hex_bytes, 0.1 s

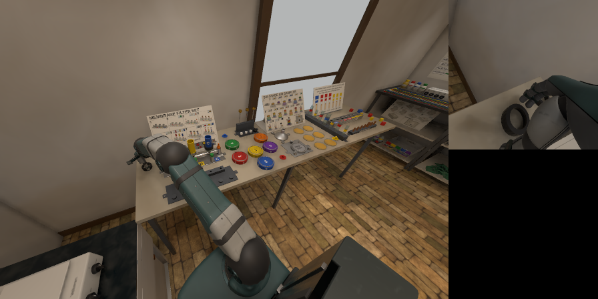R -479 658 622, 1 100 0, -72 1 70, 74, tips 15 3 125, 24 91 125, 7 91 126. Base. Head -38 41. Camera 709, 0 65 76, 100 0 0

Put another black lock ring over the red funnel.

8008008008008008003B5800800800800800800800800800800800800800800
